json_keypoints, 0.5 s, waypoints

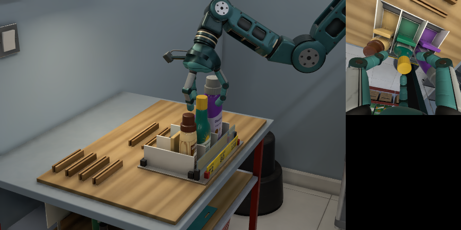R 553 -33 1052, -1 -3 -100, -68 -74 2, 74, tips 0 -48 153, 36 21 153, -40 23 153. Base. Camera 734 1192 1519, -8 -92 -38, -100 8 0
{"arm": {"points": [554.1, -30.1, 1172.0, 585.0, 1.5, 1051.0, 521.5, -67.6, 1053.2], "thumb": [0.0, -47.8, 152.9], "index": [36.0, 20.8, 152.9], "middle": [-40.2, 23.2, 152.7]}, "base": [0.0, 0.0, 0.000]}

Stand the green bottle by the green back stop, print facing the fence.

{"arm": {"points": [553.3, -40.9, 1210.0, 596.6, 4.5, 1088.3, 506.0, -91.6, 1091.9], "thumb": [0.0, -66.5, 152.6], "index": [57.9, 33.5, 153.0], "middle": [-58.1, 33.4, 152.7]}}
